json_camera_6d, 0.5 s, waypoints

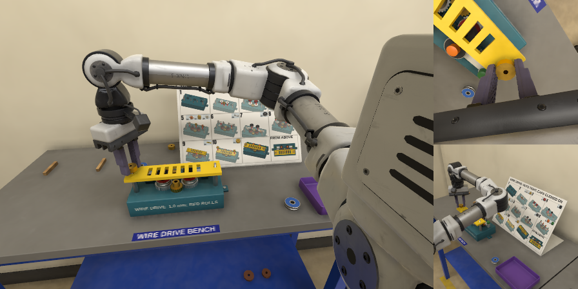R -207 52 508, 2 88 47, -39 44 -81, 26. Base. Camera 412, -1 -88 -47
{"arm": {"position": [-0.207, 0.052, 0.508], "rotation": [0.919, 0.172, -0.354, -0.393, 0.443, -0.806], "gripper": 0.026}, "base": [0.000, 0.000, 0.000]}

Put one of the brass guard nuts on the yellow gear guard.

{"arm": {"position": [-0.207, 0.056, 0.510], "rotation": [0.812, 0.272, -0.516, -0.583, 0.395, -0.710], "gripper": 0.000}, "base": [0.000, 0.000, 0.000]}
